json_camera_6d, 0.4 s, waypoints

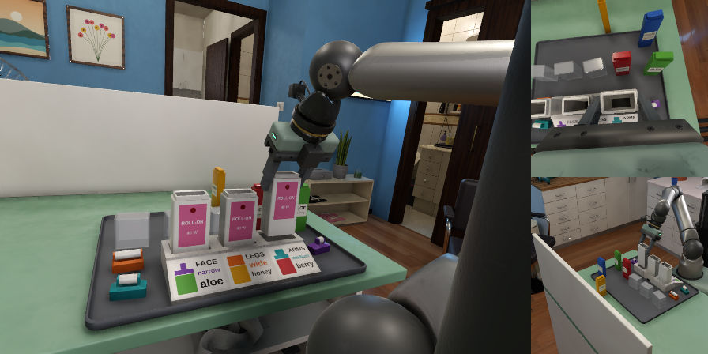R 32 10 543, -30 71 64, 90 -1 44, 60. Base. Camera 277, 9 -97 -22
{"arm": {"position": [0.032, 0.010, 0.543], "rotation": [-0.317, -0.706, 0.633, 0.898, -0.010, 0.439], "gripper": 0.060}, "base": [0.000, 0.000, 0.000]}

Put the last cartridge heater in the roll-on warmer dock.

{"arm": {"position": [0.028, 0.041, 0.551], "rotation": [-0.317, -0.707, 0.632, 0.898, -0.009, 0.439], "gripper": 0.054}, "base": [0.000, 0.000, 0.000]}
